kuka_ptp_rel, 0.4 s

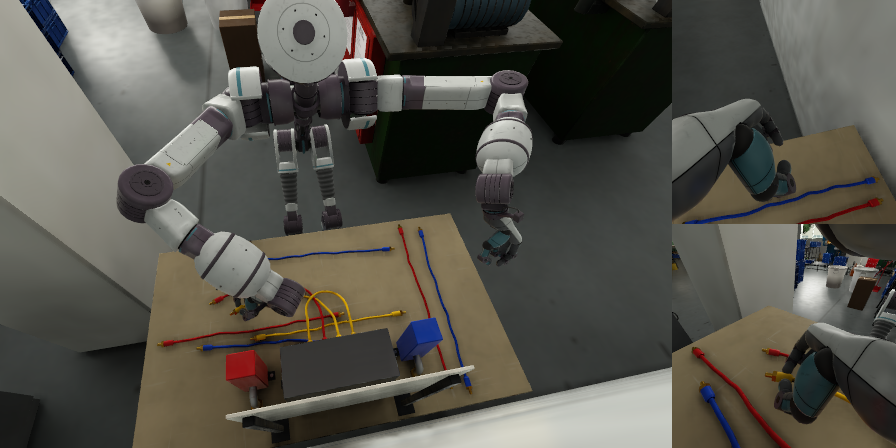R joints 133 33 -126 96 -80 106 46, 673 -309 40, 19 -47 -87, -93 -36 -1, 1, tips 24 41 133, 27 70 135, 9 54 83. L joints 147 76 -114 112 -110 79 -37, 732 474 201, 49 -36 -80, 0 -91 41, 16, tips 24 -32 134, 25 -84 135, 9 -55 93. Torso joints 389. Base. Camera 1072 -98 1069, -54 13 -83, 19 98 3

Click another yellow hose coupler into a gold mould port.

R: PTP_REL {A1 5.17, A2 -4.35, A3 2.79, A4 6.15, A5 -5.28, A6 -0.18, A7 -9.18}
R: GRIP(0.0)
R: SET_middle({middle_x 0.0, middle_y 1.0, middle_z -2.6})
L: PTP_REL {A1 -0.06, A2 -0.11, A3 -0.05, A4 0.05, A5 -0.06, A6 0.02, A7 0.15}
L: GRIP(16.7)
